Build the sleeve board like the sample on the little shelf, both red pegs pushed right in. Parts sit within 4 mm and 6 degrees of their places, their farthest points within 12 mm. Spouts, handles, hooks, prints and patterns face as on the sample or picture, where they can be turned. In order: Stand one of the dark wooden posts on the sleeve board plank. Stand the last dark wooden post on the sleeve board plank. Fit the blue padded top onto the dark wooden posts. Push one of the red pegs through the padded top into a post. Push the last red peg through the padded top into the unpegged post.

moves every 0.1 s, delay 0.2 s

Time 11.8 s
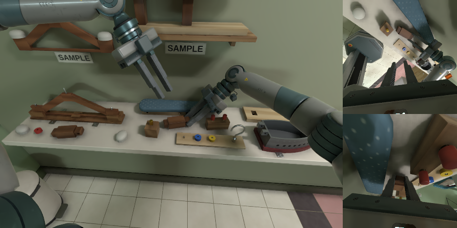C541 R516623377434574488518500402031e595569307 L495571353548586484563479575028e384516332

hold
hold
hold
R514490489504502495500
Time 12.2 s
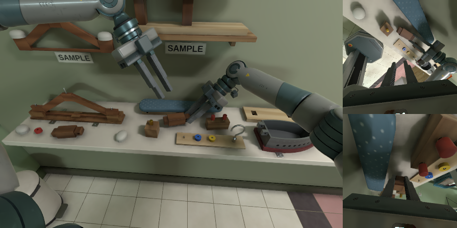C541 R516619378434574488518500402031e595567307 L495571353548586484563479575028e384516332

R528482479507505490500
R542472472511507486500e561458473
R549468469511508484500e557451470
R552465471511507482500
R554464475510508481500
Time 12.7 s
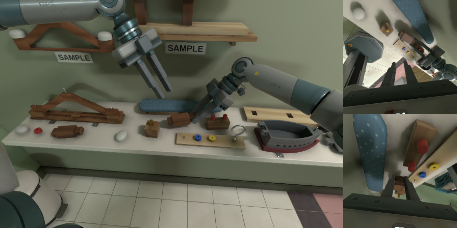C541 R523615373440580496514505401031e607561302 L495571353548586484563479575028e384516332

R556464480510507479500
R559464485509508479500
R563464489507507478500
R565465493505507478500
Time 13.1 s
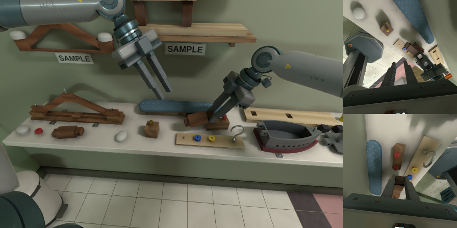C541 R539605366459590511507516402031e622544292 L495572353548586484563479575028e384517332

R567467497504507477500e503457482
R569469501502507477500
R570473504500507476500
R571476507499507476500
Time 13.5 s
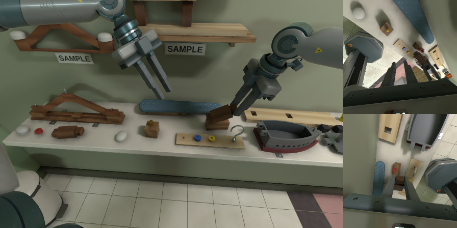C541 R560594363483596521504522402031e627529284 L495572354548586484563479575028e384517332

R570481510497507476500
R569485513496507476500
R567490515495507477500
R566494516494507477500
